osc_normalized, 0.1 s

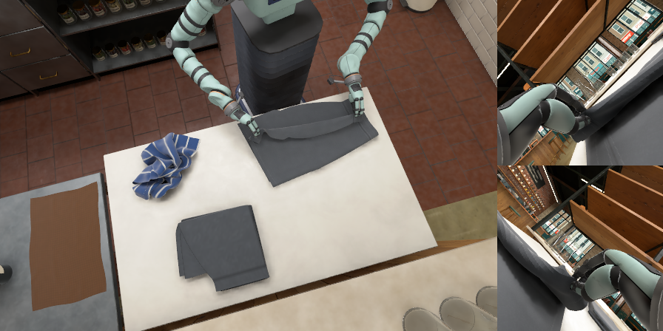R 436 -320 925, 69 19 -70, 67 19 72, 0, tips 13 36 102, 19 47 105, 4 49 105. L 530 80 905, 69 -17 -70, -68 17 -71, 0, tips 13 -36 103, 18 -49 106, 4 -47 105. Base. Camera 829 -497 1943, -27 9 -96, 43 90 -4

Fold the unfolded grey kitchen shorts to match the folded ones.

[-0.022, -0.001, -0.021, 0.001, 0.001, 0.018, 1.00, 0.000, 0.000, 0.000, 0.000, 0.000, 0.000, 0.000, 0.000, 0.000, -0.014, -0.002, -0.010, 0.001, -0.006, -0.007, 1.00, 0.000, 0.000, 0.000, 0.000, 0.000, 0.000, 0.000, 0.000, 0.000, 0.000, 0.000, 0.000]
